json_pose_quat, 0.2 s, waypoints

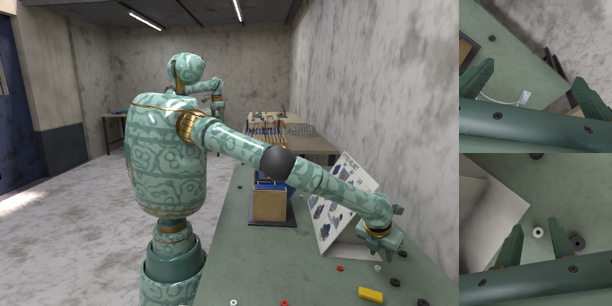R 530 -606 814, 44 13 -89, 27 -96 0, 36. L 354 338 1115, 0 0 -100, 0 100 0, 110. Base. Camera -160 -1063 1327, 37 89 -26, 92 -39 -2
{"right": {"position": [0.530, -0.606, 0.814], "rotation": [0.034, -0.963, -0.131, -0.232], "gripper": 0.036}, "left": {"position": [0.354, 0.338, 1.115], "rotation": [0.000, 0.001, -1.000, 0.000], "gripper": 0.110}, "base": [0.000, 0.000, 0.000]}

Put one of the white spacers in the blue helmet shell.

{"right": {"position": [0.524, -0.604, 0.781], "rotation": [0.037, -0.963, -0.137, -0.228]}, "base": [0.000, 0.000, 0.001]}
